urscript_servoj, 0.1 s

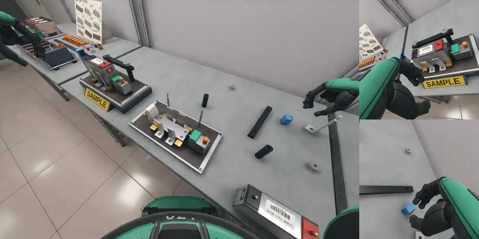R joints 131 111 -111 119 84 -68 0, 407 -446 145, 1 -2 -100, 99 17 0, 20, tips 15 30 124, 24 65 125, 6 64 125, -10 41 66, -21 39 59. L joints 72 82 -35 97 88 -83 3, 494 437 274, 0 0 -100, -98 17 0, 36, tips 15 -21 124, 24 -72 125, 7 -72 126, -10 -40 66, -22 -39 59. Torso joints 242. Base. Head 0 45. Camera 135 0 437, 62 0 -79, 0 -100 0
servoj([2.2925, 1.9330, -1.9445, 2.0846, 1.4674, -1.1828, 0.0032]) # right
rq_move(202) # right
set_thumb([0.015, 0.030, 0.124]) # right
set_index([0.024, 0.065, 0.125]) # right
set_middle([0.006, 0.064, 0.125]) # right
set_ring([-0.010, 0.041, 0.066]) # right
set_little([-0.021, 0.039, 0.059]) # right
servoj([1.2587, 1.4238, -0.6171, 1.6929, 1.5288, -1.4524, 0.0548]) # left
rq_move(158) # left
set_thumb([0.015, -0.021, 0.124]) # left
set_index([0.024, -0.072, 0.125]) # left
set_middle([0.007, -0.072, 0.126]) # left
set_ring([-0.010, -0.040, 0.066]) # left
set_little([-0.022, -0.039, 0.059]) # left
set_torso([0.242])
set_base([0.000, 0.000, 0.0000])
set_head([0.0012, 0.7803])

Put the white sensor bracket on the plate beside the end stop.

servoj([2.3461, 1.9320, -1.9685, 1.8928, 1.6132, -1.2183, -0.3208]) # right
rq_move(199) # right
set_thumb([0.015, 0.029, 0.124]) # right
set_middle([0.006, 0.065, 0.125]) # right
set_ring([-0.010, 0.041, 0.067]) # right
set_little([-0.021, 0.038, 0.059]) # right
servoj([1.2574, 1.4247, -0.6176, 1.6943, 1.5286, -1.4510, 0.0556]) # left
set_thumb([0.016, -0.021, 0.124]) # left
set_middle([0.007, -0.073, 0.126]) # left
set_little([-0.021, -0.039, 0.059]) # left
set_base([0.000, 0.000, 0.0001])
